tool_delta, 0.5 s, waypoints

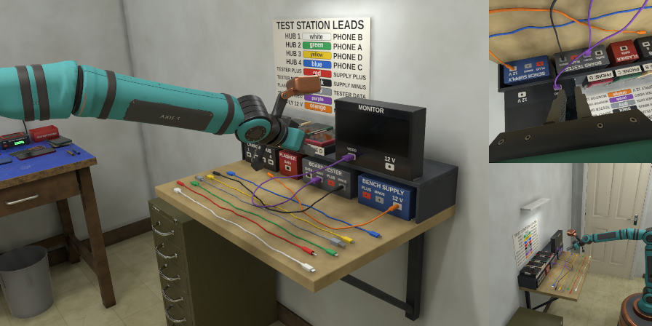R 131 366 1121, 62 55 57, -68 0 73, 18. Camera 535, -2 33 94, 100 7 0

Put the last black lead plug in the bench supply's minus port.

R518671513436500459500
